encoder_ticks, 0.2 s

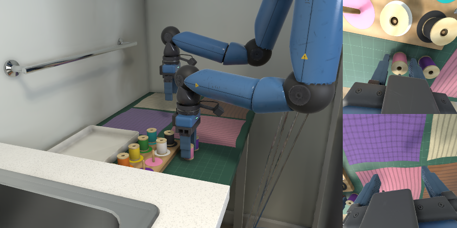R joints 1 9 98 0 -106 -1, 487 -226 112, 0 0 -100, 0 -100 0, 94. L joints -27 -8 101 0 -93 22, 355 75 27, 0 0 -100, -8 -100 0, 45. Torso joints 751. Base. Camera 180 846 437, 26 -90 -35, -96 -27 -3
2065,2148,3158,2048,838,2031,94,1738,1962,3193,2046,990,2302,45,751,0,0,2048

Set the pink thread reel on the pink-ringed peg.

2065,2148,3158,2048,838,2031,94,1738,1962,3193,2046,990,2302,27,751,0,0,2048
